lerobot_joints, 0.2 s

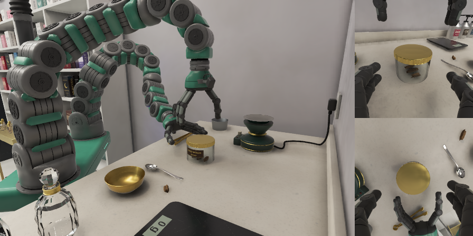R joints 41 1 -29 18 58 32 136, 550 -245 147, 0 0 -100, -96 -28 0, 118, tips 0 -68 145, 12 67 147, -12 67 147. L joints -16 10 23 36 112 13 -109, 522 -179 56, 36 -90 -24, -93 -37 0, 118, tips 0 68 145, 12 -67 147, -12 -67 147. Camera 411 -890 317, 10 96 -25, 99 -11 -3
{"right_j1.pos": 41.4, "right_j2.pos": 1.2, "right_j3.pos": -28.9, "right_j4.pos": 18.4, "right_j5.pos": 57.7, "right_j6.pos": 31.7, "right_j7.pos": 136.3, "right_grip.pos": 93, "right_thumb_x.pos": 0.0, "right_thumb_y.pos": -67.8, "right_thumb_z.pos": 145.3, "right_index_x.pos": 11.5, "right_index_y.pos": 66.9, "right_index_z.pos": 146.7, "right_middle_x.pos": -11.5, "right_middle_y.pos": 66.9, "right_middle_z.pos": 146.7, "left_j1.pos": -16.1, "left_j2.pos": 10.4, "left_j3.pos": 23.3, "left_j4.pos": 36.1, "left_j5.pos": 111.6, "left_j6.pos": 13.4, "left_j7.pos": -108.5, "left_grip.pos": 93, "left_thumb_x.pos": 0.0, "left_thumb_y.pos": 67.9, "left_thumb_z.pos": 145.4, "left_index_x.pos": 11.5, "left_index_y.pos": -67.0, "left_index_z.pos": 146.8, "left_middle_x.pos": -11.5, "left_middle_y.pos": -67.0, "left_middle_z.pos": 146.8}

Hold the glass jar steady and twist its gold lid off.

{"right_j1.pos": 41.4, "right_j2.pos": 1.2, "right_j3.pos": -28.8, "right_j4.pos": 18.5, "right_j5.pos": 57.8, "right_j6.pos": 31.7, "right_j7.pos": 136.3, "right_grip.pos": 92, "right_thumb_x.pos": 0.0, "right_thumb_y.pos": -65.8, "right_thumb_z.pos": 145.3, "right_index_x.pos": 11.5, "right_index_y.pos": 65.9, "right_index_z.pos": 146.7, "right_middle_x.pos": -11.5, "right_middle_y.pos": 65.9, "right_middle_z.pos": 146.7, "left_j1.pos": -16.1, "left_j2.pos": 10.4, "left_j3.pos": 23.3, "left_j4.pos": 36.1, "left_j5.pos": 111.7, "left_j6.pos": 13.3, "left_j7.pos": -108.5, "left_grip.pos": 92, "left_thumb_x.pos": 0.0, "left_thumb_y.pos": 65.9, "left_thumb_z.pos": 145.4, "left_index_x.pos": 11.5, "left_index_y.pos": -66.0, "left_index_z.pos": 146.8, "left_middle_x.pos": -11.5, "left_middle_y.pos": -66.0, "left_middle_z.pos": 146.8}
